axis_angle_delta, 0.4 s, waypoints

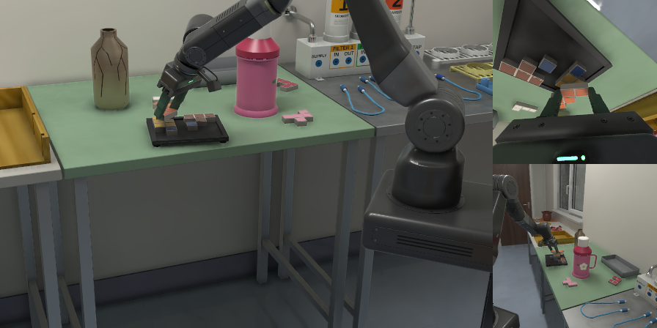R 692 -44 70, 45 -11 -89, 22 98 0, 51. Base. Camera -55 1511 680, 30 -87 -40, -94 -34 2

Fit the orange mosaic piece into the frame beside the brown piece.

position: -5.2 -1.4 -0.5; rotation: 0.00 0.01 -1.00 31.9; gripper: 3.9
base: 0.0 0.0 0.0
